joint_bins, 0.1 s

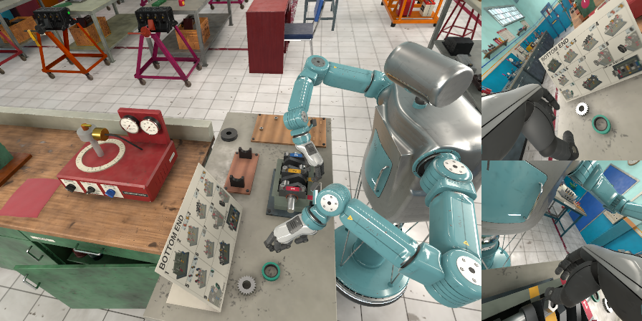R joints 113 14 -104 93 134 -55 -56, 391 54 150, 0 -1 -100, -50 87 -1, 30, tips 22 23 124, 24 68 125, 6 68 125. L joints 103 74 -82 114 66 -82 58, 507 384 203, 0 0 -100, -95 -31 0, 31, tips 16 -15 108, 16 -79 109, 6 -44 74. Torso joints 287. Base. Camera 561 781 938, 9 -71 -70, -100 -6 -7

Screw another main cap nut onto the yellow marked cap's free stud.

127 127 127 122 131 125 123 73 127 129 128 128 128 128 128 128 128 128 128 128 128 128 128 129 82 128 128 128 128 128 128 128 128 128 129 128 128 128
